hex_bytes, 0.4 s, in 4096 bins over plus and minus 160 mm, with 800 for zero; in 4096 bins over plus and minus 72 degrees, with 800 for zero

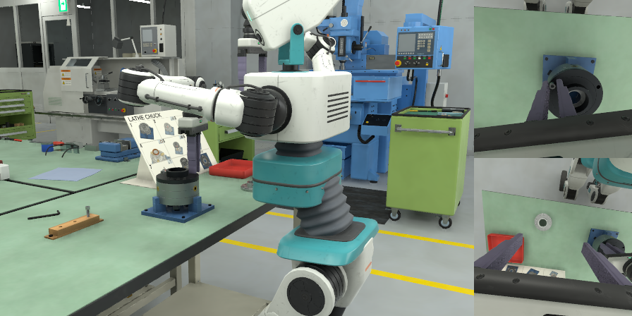R 54 84 1647, 0 100 0, -50 0 -86, 128. L -136 324 1456, -1 100 0, -31 0 -95, 17. Base. Camera 1256, 0 20 98, 100 0 0

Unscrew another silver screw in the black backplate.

8008008008008008000008018017FB807800AEFFFF800800800
